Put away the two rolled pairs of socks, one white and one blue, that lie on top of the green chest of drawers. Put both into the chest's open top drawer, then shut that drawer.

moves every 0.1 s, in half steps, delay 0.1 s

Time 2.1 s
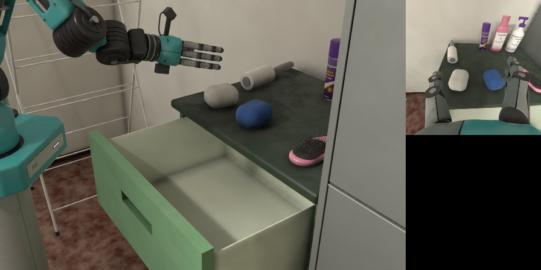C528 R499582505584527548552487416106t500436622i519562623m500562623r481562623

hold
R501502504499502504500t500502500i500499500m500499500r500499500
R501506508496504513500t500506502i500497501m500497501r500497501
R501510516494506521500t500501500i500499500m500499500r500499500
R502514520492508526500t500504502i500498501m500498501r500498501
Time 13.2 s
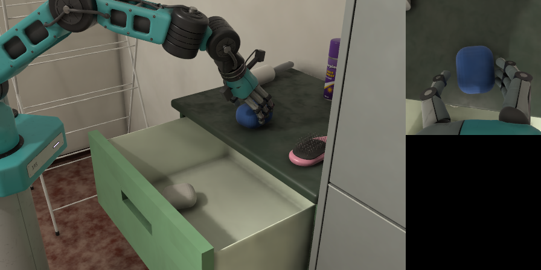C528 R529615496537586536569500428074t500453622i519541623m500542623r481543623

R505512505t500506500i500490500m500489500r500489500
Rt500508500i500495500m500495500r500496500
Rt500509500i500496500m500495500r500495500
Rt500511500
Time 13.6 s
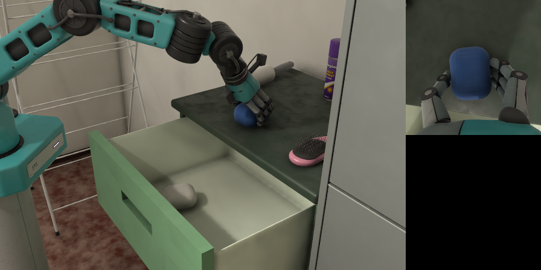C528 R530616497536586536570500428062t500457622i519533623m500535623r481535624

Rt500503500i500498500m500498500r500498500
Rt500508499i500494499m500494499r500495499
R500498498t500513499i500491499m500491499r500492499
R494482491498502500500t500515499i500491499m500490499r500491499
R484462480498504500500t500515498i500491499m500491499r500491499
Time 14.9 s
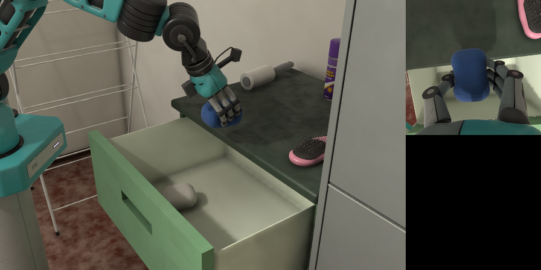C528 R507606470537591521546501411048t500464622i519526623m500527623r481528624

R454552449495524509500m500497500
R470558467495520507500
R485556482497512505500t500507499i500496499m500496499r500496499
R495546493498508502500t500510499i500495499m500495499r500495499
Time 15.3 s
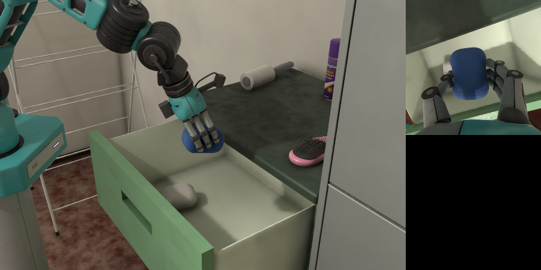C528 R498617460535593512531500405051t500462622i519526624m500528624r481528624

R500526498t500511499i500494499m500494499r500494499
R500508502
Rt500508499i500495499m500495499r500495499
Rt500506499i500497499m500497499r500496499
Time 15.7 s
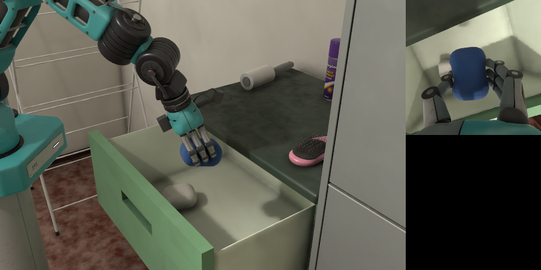C528 R498622459534593511529500404048t500464622i519526623m500527623r481527623

R500504500t500505500r500497500
R502532502t500504500i500498500m500498500
R507566505r500498500
R509594506t500506500r500497499
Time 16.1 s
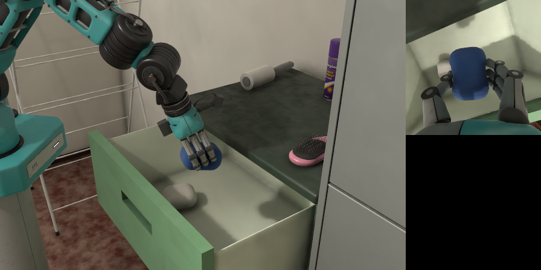C528 R499629460534593511529500404051t500462622i519527624m500528623r481528624

R509604506t500508499i500495499m500495499r500495499
R509610506t500510499i500494499m500494499r500494499
R510610508
R509602506
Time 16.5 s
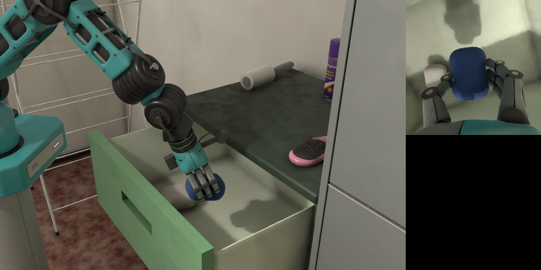C528 R501652461534593511529501404049t500463622i519526624m500527623r481528624

R509590506t500507500i500496499m500496500r500496499
R507578505t500506500
R505562505t500505500i500497499m500497499r500497499
R505546503t500505500m500497500
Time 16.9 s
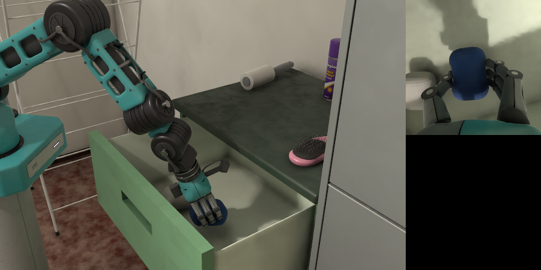C528 R502669463534593511529501404050t500463622i519526623m500527623r481528623

R502532502t500505500
R500516502t500507500
Rt500509499i500495499m500495499r500495499
R500502500t500510499
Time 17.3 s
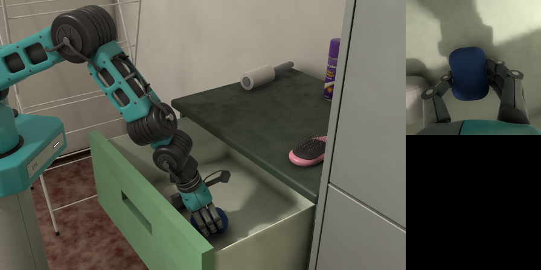C528 R503674463534593511529500404051t500462622i519526623m500528624r481528623

hold
R500500500
Rt500507500i500496500r500496500
Rt500500502i500504502m500505502r500504502
R500498500t500486502i500518502m500518502r500517502
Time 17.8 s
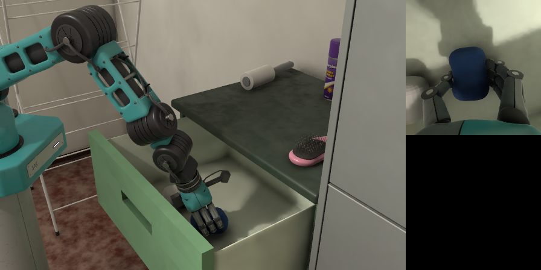C528 R503674463534593511529500404051t500462622i519527624m500528624r481529624

Rt500479501i500530500m500526500r500529500
R500496500t500479499i500527498m500528498r500525498
R500492500i500519497m500519497r500518497
R500484500m500509498r500508498
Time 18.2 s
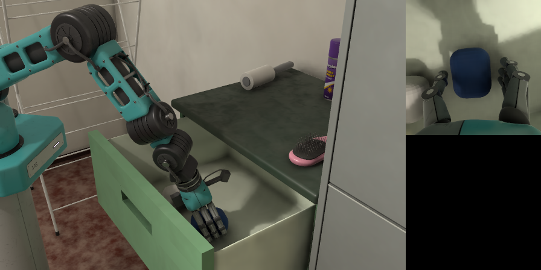C528 R503672463534593511529500404101t500442623i519556624m500557624r481556624

R498468498t500497499
R495448497i500501500r500501500
R493426495
R491410494
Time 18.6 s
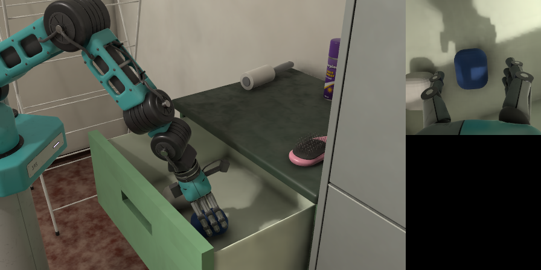C528 R502662462535593511529500404105t500440622i519560623m500560623r481560623

R490400492
R490398492
R490396492
R488396492
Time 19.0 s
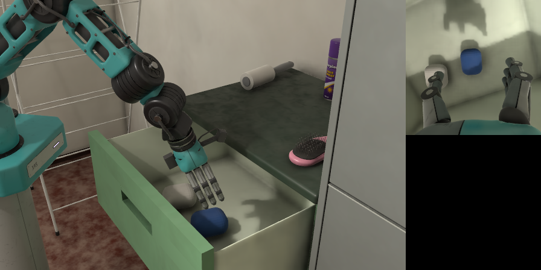C528 R499640460535593511529500404106t500439622i519560623m500560623r481560623

R484398489
R475406482500498500500
R454424468501496496500
R433444455503494493500
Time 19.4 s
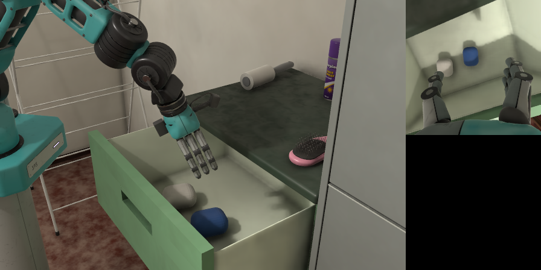C528 R493620456536593511530500405106t500439622i519560623m500560623r481560623

R419464445503494493500
R415480444503494493500
R412492440503494493500
R412502440505492493500
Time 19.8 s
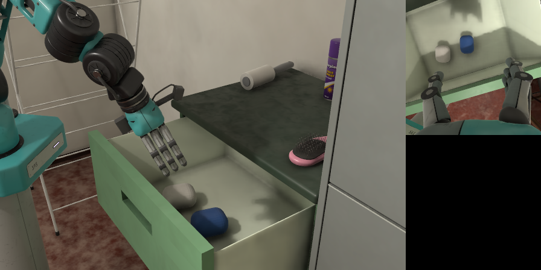C528 R475615444540590515534500406106t500439622i519560623m500560623r481560623

R415516444505492491500
R420532447504492489500
R433554455504490489500
R447574465505490491500
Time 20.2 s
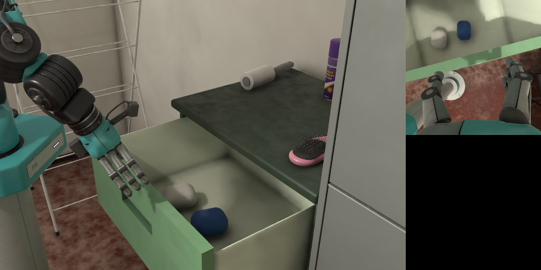C528 R459621433546586520540500409106t500439622i519560623m500560623r481560623

R471580483505492493500
R489576494503494493500
R500564500501496494500
R502548502501498496500
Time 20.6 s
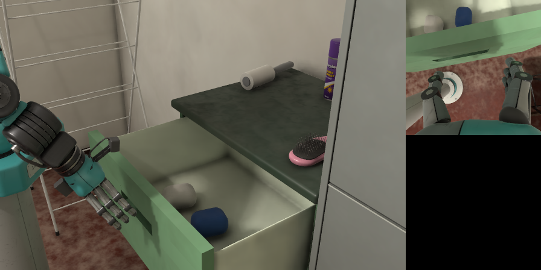C528 R455637431549583525545500411106t500439622i519560623m500560623r481560623

R502526502
R502510502
hold
R500500500
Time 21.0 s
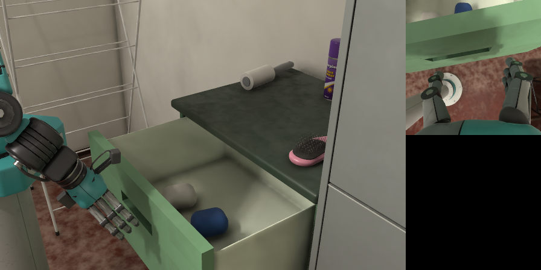C528 R455640431550583525545500411106t500439622i519560623m500560623r481560623

R502500500
R512500508
R525500518
R539498526
R548500532
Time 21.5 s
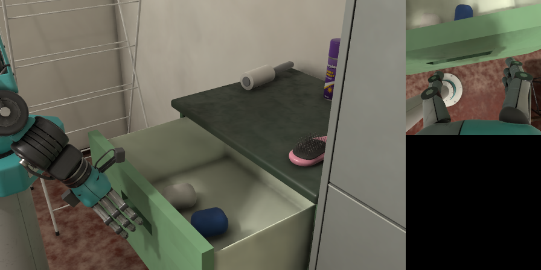C528 R459640433550583525545500411106t500439622i519560623m500560623r481560623

R558500539
R569500547
R581500555
R585500558
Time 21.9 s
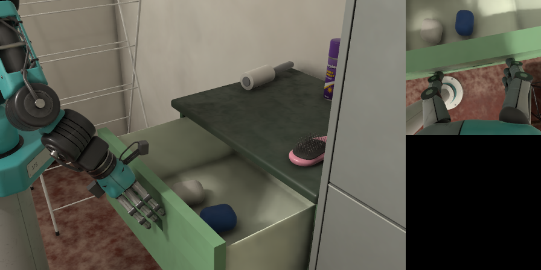C528 R472640442549583525545500411106t500439622i519560623m500560623r481560623

R588500560
R588500560
R588500560
R585500558
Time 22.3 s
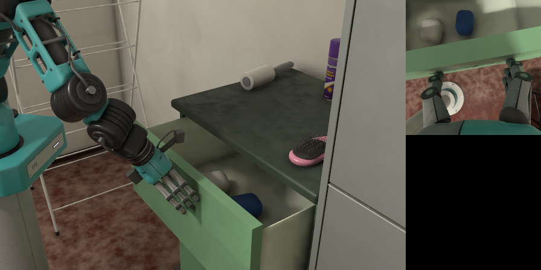C528 R489640453549583526546500411106t500439622i519560623m500560623r481560623

R579500555i500499500
R570500549
R563500544t500499500i500498501
R555500537
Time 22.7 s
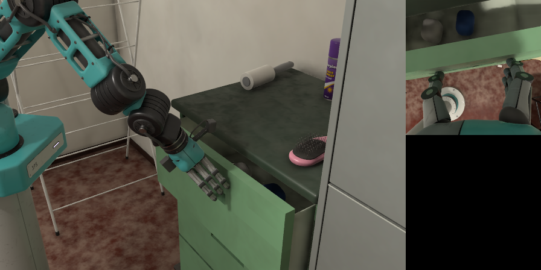C528 R504640464549583526546501411105t500440622i519561623m500560623r481560623

R546500532
R539500528i500497501
R530500523
R524500518t500498499
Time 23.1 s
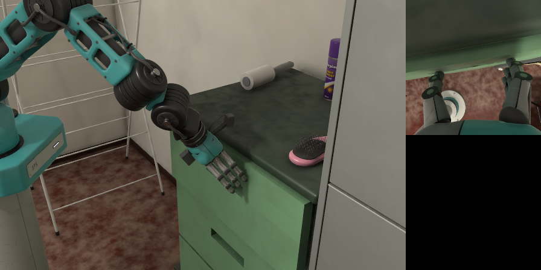C528 R513640469549583526546500411105t500440622i519561623m500560623r481560623

R514500512
hold
Ri500497501
hold
R505498505
R484494493
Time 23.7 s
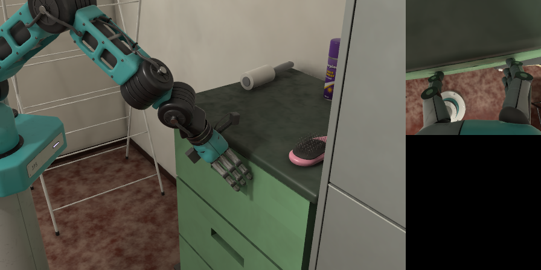C528 R514640470549583525546500411105t500439622i519560623m500560623r481560623

R457486475
R433472455i500499500
R428460450t500501500i500501499
R435456457i500502499
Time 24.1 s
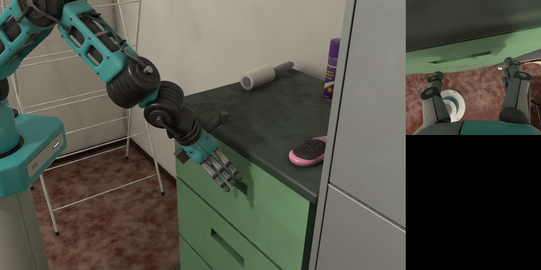C528 R504636464550583525545500411106t500438621i519558624m500560623r481560623

R447456465
R459458473
R470466479
R484480489
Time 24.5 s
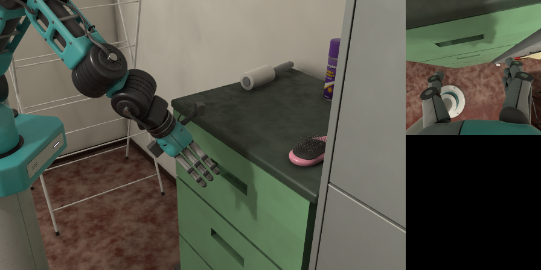C528 R494627457550583525545500411105t500439621i519559623m500560623r481560623

hold
hold
hold
hold
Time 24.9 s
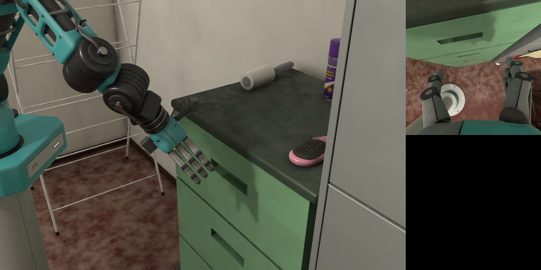C528 R492625456550583525545500411105t500439622i519559623m500560623r481560623

hold
hold
hold
hold
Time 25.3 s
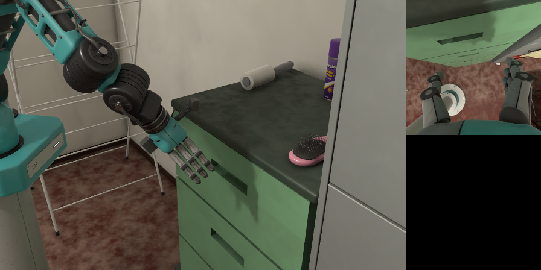C528 R492625456550583525545500411105t500439622i519559623m500560623r481560623

hold
hold
hold
hold
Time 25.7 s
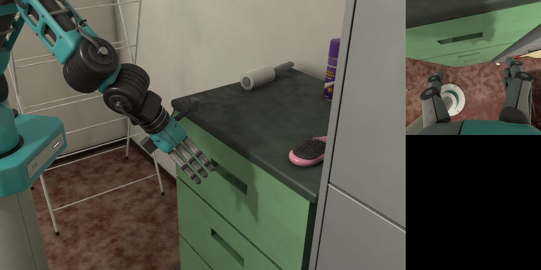C528 R492625456550583525545500411105t500439622i519559623m500560623r481560623

done
